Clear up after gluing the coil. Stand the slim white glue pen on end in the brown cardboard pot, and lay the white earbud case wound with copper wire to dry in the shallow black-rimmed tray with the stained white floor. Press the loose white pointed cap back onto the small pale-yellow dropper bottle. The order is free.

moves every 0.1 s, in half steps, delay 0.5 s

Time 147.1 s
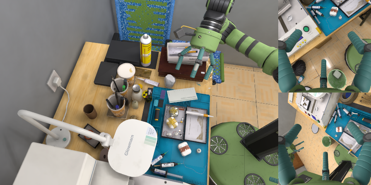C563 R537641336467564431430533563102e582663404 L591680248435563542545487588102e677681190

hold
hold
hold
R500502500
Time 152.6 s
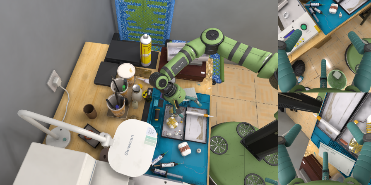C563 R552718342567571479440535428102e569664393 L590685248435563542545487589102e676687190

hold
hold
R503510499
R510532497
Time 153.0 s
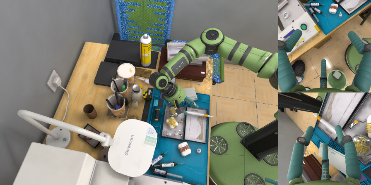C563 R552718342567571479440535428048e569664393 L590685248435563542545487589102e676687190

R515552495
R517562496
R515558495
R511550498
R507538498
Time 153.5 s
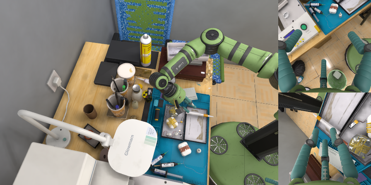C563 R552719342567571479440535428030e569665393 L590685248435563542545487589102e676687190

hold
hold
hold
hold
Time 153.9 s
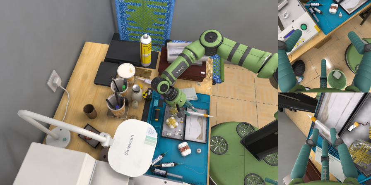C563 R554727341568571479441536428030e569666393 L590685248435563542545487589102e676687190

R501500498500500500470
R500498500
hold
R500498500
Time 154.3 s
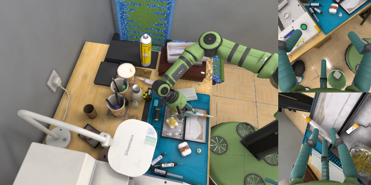C563 R555732341568571479440535428030e569668392 L590685248435563542545487589102e676687190

R500498500
R500494500
R500476500
R498454499
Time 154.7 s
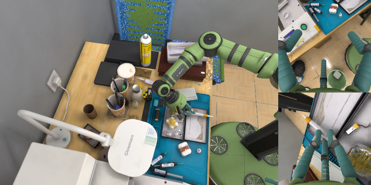C563 R555732341567571479440535428017e569668392 L590685248435563542545487589102e676687190

R487432499501500509500
R472418500501502520500
R452406501503502531500
R440398500504502540500
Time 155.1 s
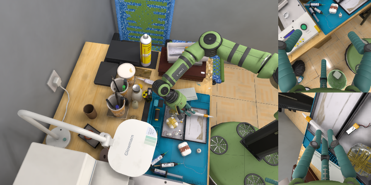C563 R555731341567571479440535428016e569667392 L590685248435563542545487589102e676687190

R432394499504500545500
R429394500503500546500
R427394499504500549500
R427394499504502549500
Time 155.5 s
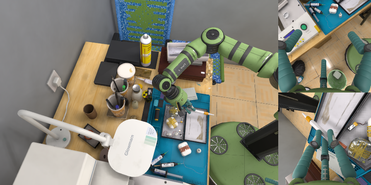C563 R552721341563575479438532428016e570664394 L590685248435563542545487589102e676687190

R425394501506502550500e487476484 Le500500500
R421398499507502548500
R416406500507500548500
R412414500507500548500
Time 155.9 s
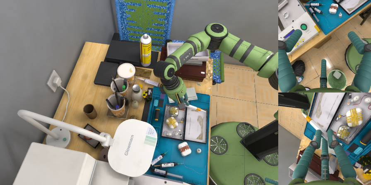C563 R540702341539590481431515429016e571659396 L590685248435563542545487589102e676687190

R408424500507500548500
R403430501509500549500
R397440500509500549500
R392448501508500550500
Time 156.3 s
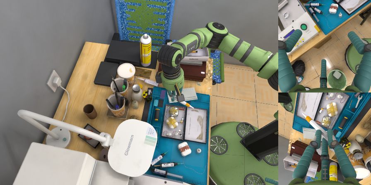C563 R529687341516597483429500430016e570657394 L591685248435563542545487589102e676687190

R386456501508500550500
R382464501510500551500
R375474501511502549500
R371482499511502549500
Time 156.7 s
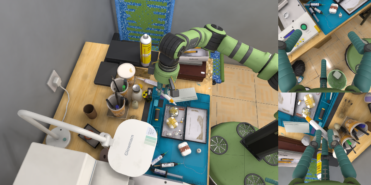C563 R511673341486598488431482429016e565653387 L591685248435563542545487589102e676687190

R369488500511502549500
R367492500513500550500
R367498500513500550500
R369504500513502550500
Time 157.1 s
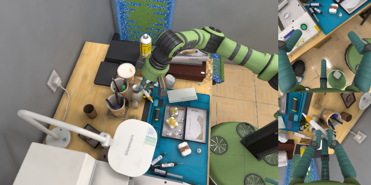C563 R495666341463593492437469429016e562652383 L591685248435563542545487589102e676687190

R378516500512502546500
R386536501512502541500
R397562500508500529500
R408588500
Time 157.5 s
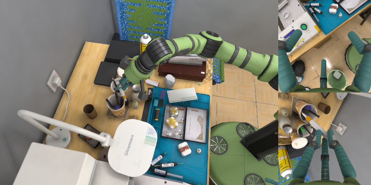C563 R474664341440580498446458427016e559652378 L591685248435563542545487589102e676687190

R423604500
R438606499
R456590498
R470570499
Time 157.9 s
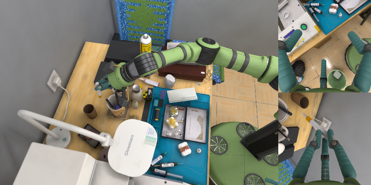C563 R454667341422563504457451424016e556654372 L591685248435563542545487589102e676687190

R483542500
hold
hold
hold
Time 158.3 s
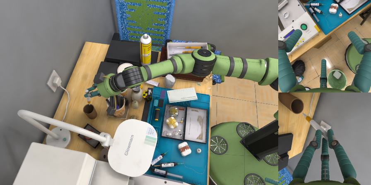C563 R441682341419559504459450424016e553658362 L590685248435563542545487589102e676687190

hold
R498522499502500501500
R496546500504498501500
R496572500
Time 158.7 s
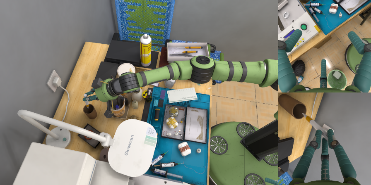C563 R438689341419559504459450424016e552661355 L590685248435563542545487589102e676687190

R497586501
R500586500
R500578500
R502562501
R502546501
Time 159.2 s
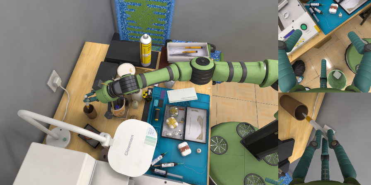C563 R438693341419559504460450423016e552662355 L591685248435563542545487589102e676687190

R500526500
hold
R500502500
hold
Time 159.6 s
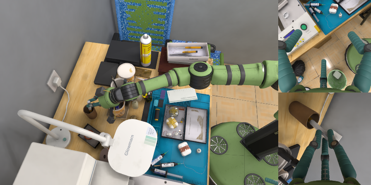C563 R438706341419558504460451423016e553668353 L590685248435563542545487589102e676687190

hold
hold
R500502500501500498510
hold
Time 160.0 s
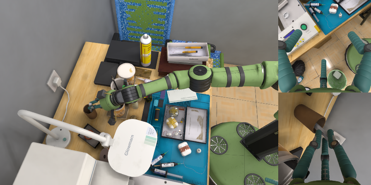C563 R438711341419558504460451423016e553670351 L590685248435563542545487589102e676687190

hold
hold
hold
hold
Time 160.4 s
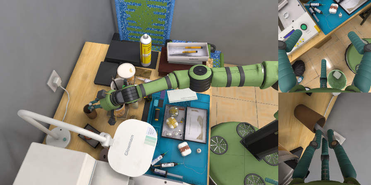C563 R438711341419558504460451423017e553670351 L590685248435563542545487589102e676687190

R511480498
R525460497
R544438498
R561428498498498499500
R583430490497490492500
R604440481493480484500
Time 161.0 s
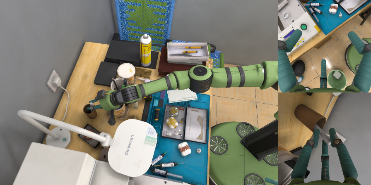C563 R438711341419559505460451422026e553670351 L590685248435563542545487589102e676687190

R620452474491472479500
R628462470488468476500
R632472470489464474500
R635484467487464473500
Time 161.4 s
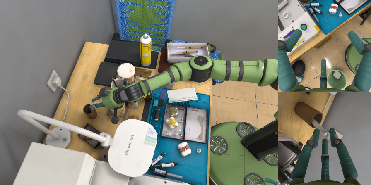C563 R444703340419559504460451422027e555668364 L590685248435563542545487588102e676687190

R635496467487464473500
R638506466486464475500
R637516468487466478500
R635524467487466478500
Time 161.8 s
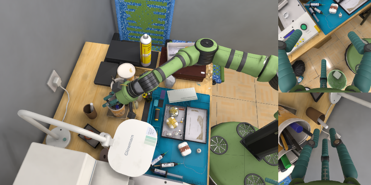C563 R461694337425566492466451420026e561663381 L590685248435563542545487588102e676687190

R633530466487466478500
R633536466485466477500
R632540464485466479500
R629542460483464478500
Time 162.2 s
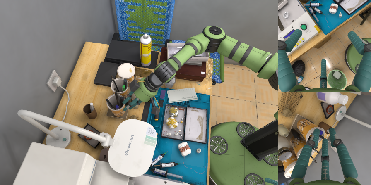C563 R483692332438574474475450417026e570660394 L590685248435563542545487588102e676687190

R627544455482464480500
R623546449482464480500e523498518
R621550444482466480500
R616550440482466480500
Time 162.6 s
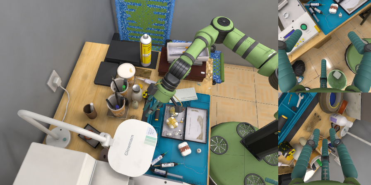C563 R505697327453578459484446417027e578657403 L590685248435563542545487588102e676687190

R613554437482466480500
R610554433481466482500
R601554434482468485500
R588548440484472487500
